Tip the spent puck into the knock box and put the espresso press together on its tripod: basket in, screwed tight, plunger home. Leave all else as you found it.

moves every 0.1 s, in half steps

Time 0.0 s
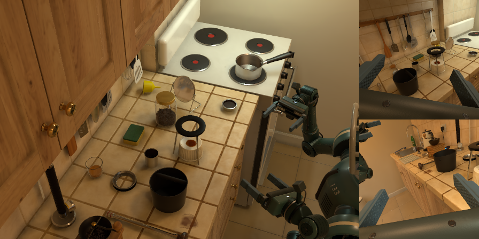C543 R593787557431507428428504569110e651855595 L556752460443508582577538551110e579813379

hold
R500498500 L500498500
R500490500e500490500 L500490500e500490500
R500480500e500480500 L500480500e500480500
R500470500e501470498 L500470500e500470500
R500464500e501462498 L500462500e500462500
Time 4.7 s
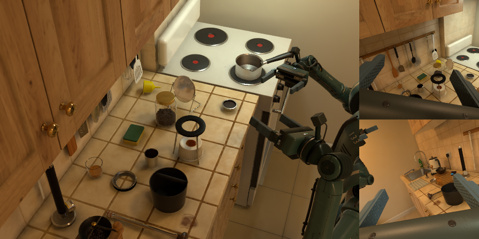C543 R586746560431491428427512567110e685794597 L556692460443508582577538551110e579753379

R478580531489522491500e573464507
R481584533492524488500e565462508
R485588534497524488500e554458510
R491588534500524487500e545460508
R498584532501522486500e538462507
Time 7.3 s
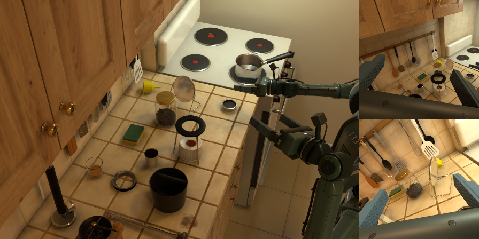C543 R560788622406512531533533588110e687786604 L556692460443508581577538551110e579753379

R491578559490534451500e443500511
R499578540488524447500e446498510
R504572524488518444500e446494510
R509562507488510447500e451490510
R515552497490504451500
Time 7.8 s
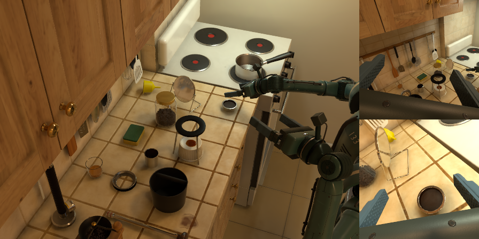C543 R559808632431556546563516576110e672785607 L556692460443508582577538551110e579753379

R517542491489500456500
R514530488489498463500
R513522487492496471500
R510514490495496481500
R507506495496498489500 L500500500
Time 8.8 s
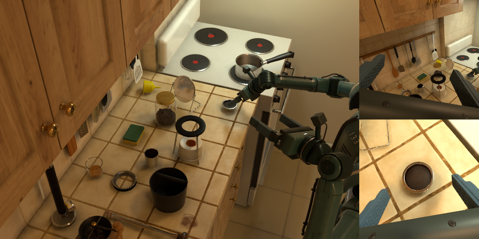C543 R562817629453579539564500577100e663782608 L556692460443508582577538551110e579753379

R478528515
R472536519
R473536517502500501500
R480532515
R488522508
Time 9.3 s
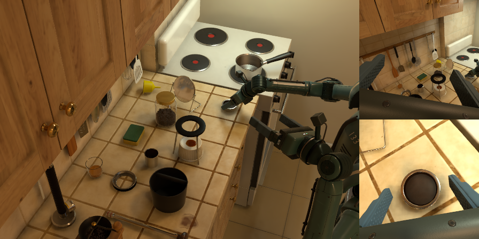C543 R556826633453579540564500577095e657785605 L556692460443508582577538551110e579753379

R495512503
R499506502
hold
hold
R500500500500502500460
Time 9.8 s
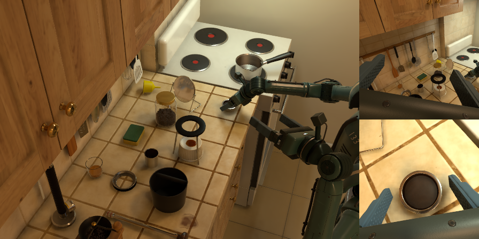C543 R555827634452579540564500577095e656786605 L556692460443508582577538551110e579753379

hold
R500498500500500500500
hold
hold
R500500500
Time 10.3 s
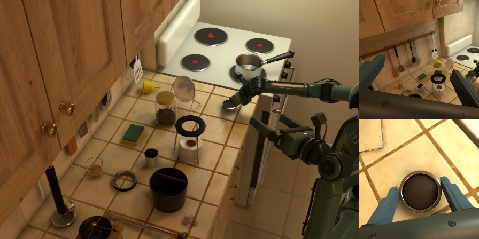C543 R555827634453579540564500577069e656786605 L556692460443508582577538551110e579753379

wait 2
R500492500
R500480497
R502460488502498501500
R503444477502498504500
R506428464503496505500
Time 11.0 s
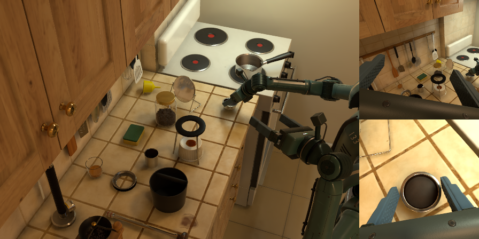C543 R555819631451577540564500577070e657784606 L556692460443508582577538551110e579753379

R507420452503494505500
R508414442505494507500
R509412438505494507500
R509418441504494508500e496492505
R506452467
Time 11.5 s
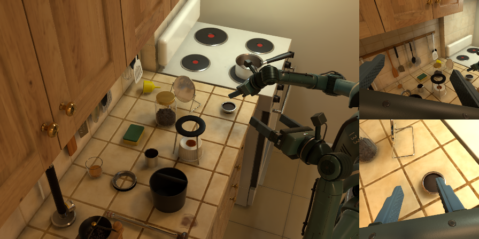C543 R558796616444572541559501581055e659780609 L556692460443508582577538551110e579753379

hold
hold
R499510504498500499519
R497522510498502499539
R495544522498504496500
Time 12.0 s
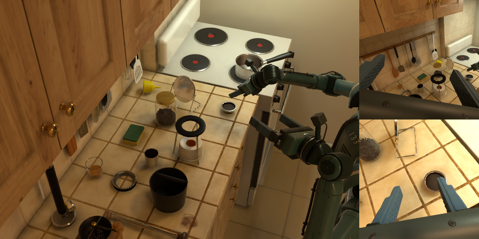C543 R558797616444572540559501580064e659780609 L556692460443508582577538551110e579753379

R493562531497504495500
R491578537495504493500
R490588541495506491500
R490584538496504492500
R489572533497504495500
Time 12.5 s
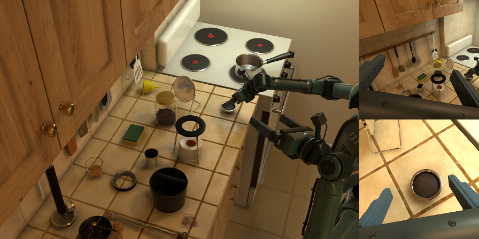C543 R556817626451578540563500578094e657784606 L556692460443508582577538551110e579753379

R491556524
R493538515
R497524508
R498514503
hold
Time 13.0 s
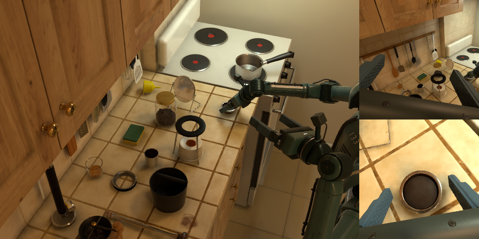C543 R554827630452579539564500577094e655786604 L556692460443508582577538551110e579753379

hold
R500500500500500500461
hold
hold
hold
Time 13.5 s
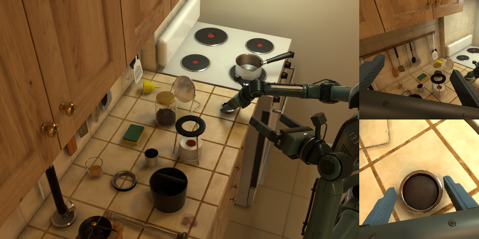C543 R554828630452579539564500577074e655786604 L556692460443508582577538551110e579753379

hold
hold
hold
hold
R500490500
R500480497
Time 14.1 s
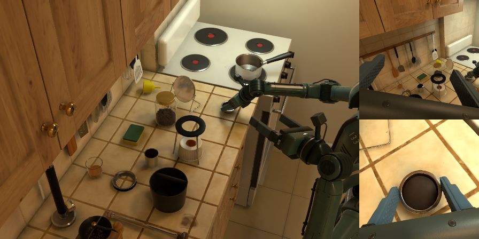C543 R554826630452579539564500577069e655786604 L556692460443508582577538551110e579753379

R502464488
R504450475503498502500e509496505
R508436458505496507500
R511430442504494508500
R511426432505492509500
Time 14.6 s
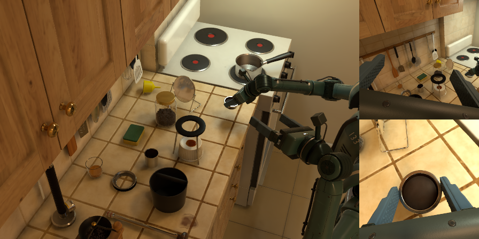C543 R556811619447575540561501579069e658784606 L556692460443508582577538551110e579753379

R513426426507492511500
R513426423507492511500
R513424423507492511500
R514424422507492511500
R514424422507490511500e477502494
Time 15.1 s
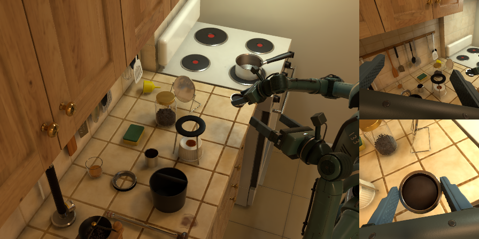C543 R560790598437566540555501584069e658782607 L556692460443508582577538551110e579753379

R514422422507490511500
R513424423507492511500
R512432430505494509500
R509444441504494508500
R505460458503496505500
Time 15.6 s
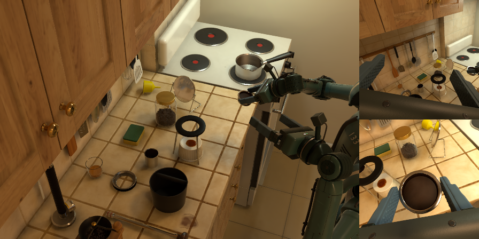C543 R564772580428558539549501587069e647782605 L556692460443508582577538551110e579753379

R504476475502498504500
R502488488
hold
R500500500500498500500
hold
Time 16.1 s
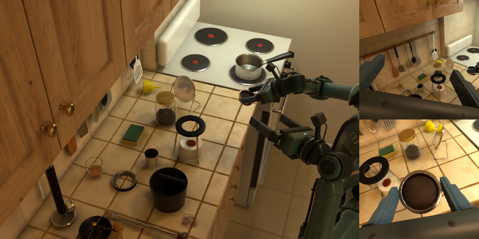C543 R564770578427557539548501588069e644781604 L556692460443508582577538551110e579753379

hold
B500500501
B504502508
B512506522
B520510538
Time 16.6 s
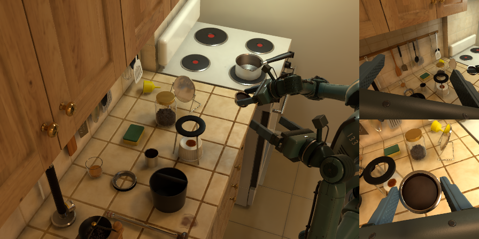C543 R557770573425557535543502590069e639781603 L555692455439508579575539554110e580753376

B527514552
B532517562
B535519568
B535519569
B534519566
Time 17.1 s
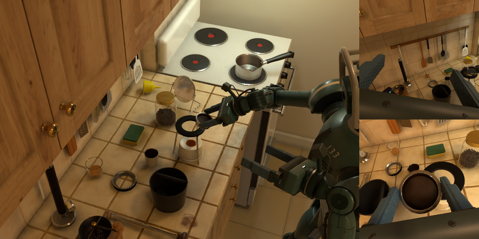C543 R518770540419557516521501598069e593781590 L544692425422508562560538571110e588753356

B531517560
B526514550
B519510537
B511505522
hold
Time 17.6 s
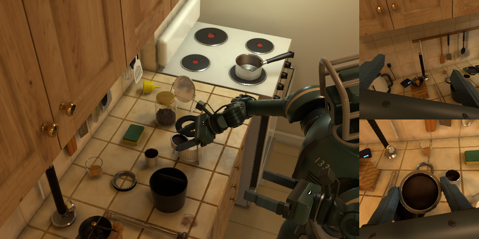C543 R499770516418557505506501600069e562781574 L542692406414508550549538578110e597753342

hold
hold
hold
hold
R499508494
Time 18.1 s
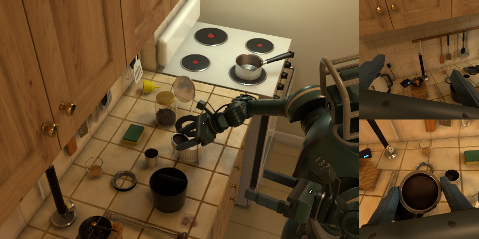C543 R500770517418557505506501600069e562781575 L542692407414508550549538578110e597753343

R500518490500498503500
R499534479501496506500
R499548469502496507500
R498562460501496508500
R499570456501494508500
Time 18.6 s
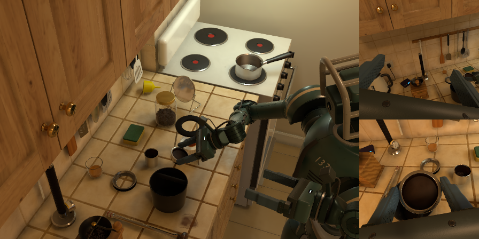C543 R500781510415553503504501600069e565786573 L542692407414508550549538578110e597753343

R501566457501494508500
R500554464501494508500
R500538474
R501524486502498501500
R501510493
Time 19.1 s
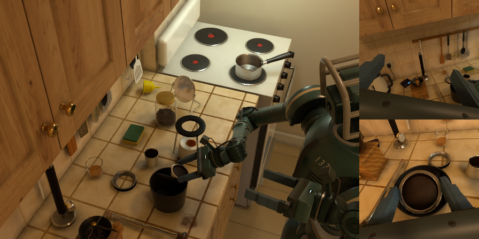C543 R500794502412548500500500600069e569792570 L542692407414508550549538578110e597753343

hold
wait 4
R500498503
hold
hold
hold
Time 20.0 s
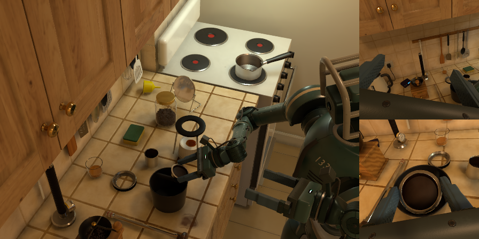C543 R500794502412548500500500600069e569792570 L542692407414508550549538578110e597753343

R497500500496500505500
R492498501493502509500
R486494502486504514500
R482492503481506518500
R479492507477506523500
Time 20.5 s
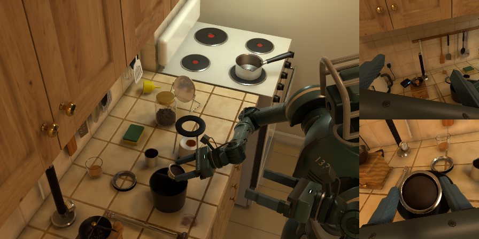C543 R497793502408539498502510599069e572794571 L542692407414508550549538578110e597753343

R478492505477506525500
R478490505474508526500
R478488505474508526500e525522492
R478490505477506523500
R481492505478506521500
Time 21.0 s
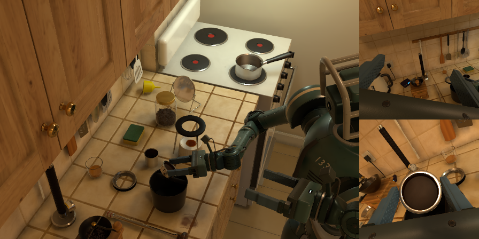C543 R491790504402519498504532595069e578798571 L542692407414508550549538578110e597753343

R486494504485504516500
R493496502484504510500
R497498500455506505500
R500500500422508502500
R500502500408508500500
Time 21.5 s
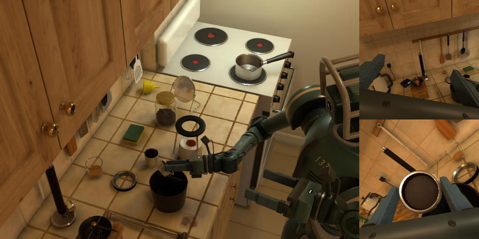C543 R489789505400508499505560580069e583804566 L542692407414508550549538578110e597753343

R500500500405508501500
R501500498405508501500
R501500498405508501500
R501500498405508501500
R501502498405508501500
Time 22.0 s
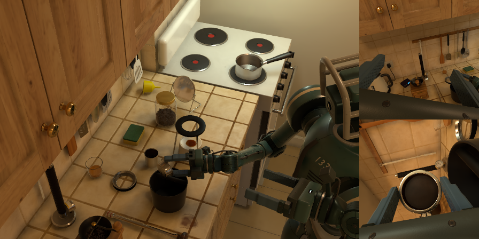C543 R489789505400508499508599492069e594814553 L542692407414508550549538578110e597753343

R501502498408508500500
R501502498408508500500
R501500498405510501500
R500500500413508500500
R500500500446504500500
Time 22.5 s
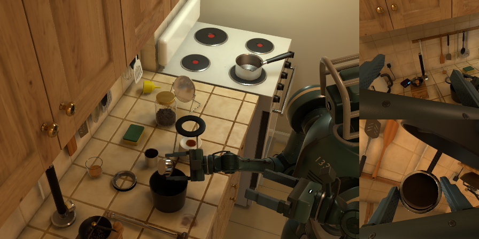C543 R489789505400508500505557418069e604819532 L542692406414508550549538578110e597753343

hold
R500500500
R500500500500500500500
hold
hold
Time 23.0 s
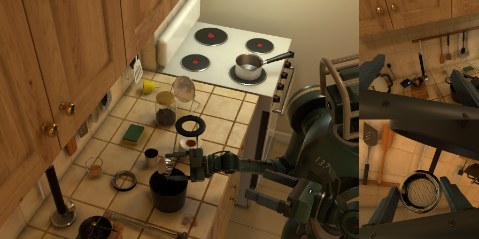C543 R489789505400508500504550413069e606819530 L542692407414508550549538578110e597753343

hold
hold
hold
R500500500538496500500
R500500500577494500500
